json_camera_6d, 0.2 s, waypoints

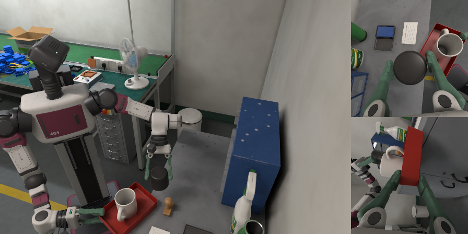R -295 391 909, 98 0 19, -11 80 59, 36. L -64 225 877, -1 100 -2, -100 -1 -1, 73. Camera 1743, 0 -80 -61
{"right": {"position": [-0.295, 0.391, 0.909], "rotation": [0.150, 0.600, -0.785, -0.112, 0.800, 0.590], "gripper": 0.036}, "left": {"position": [-0.064, 0.225, 0.877], "rotation": [0.013, -0.018, -1.000, -1.000, -0.009, -0.012], "gripper": 0.073}}

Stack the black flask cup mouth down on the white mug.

{"right": {"position": [-0.296, 0.390, 0.909], "rotation": [0.151, 0.600, -0.785, -0.097, 0.800, 0.593], "gripper": 0.000}, "left": {"position": [-0.111, 0.234, 0.865], "rotation": [-0.118, -0.023, -0.993, -0.987, -0.110, 0.120], "gripper": 0.063}}
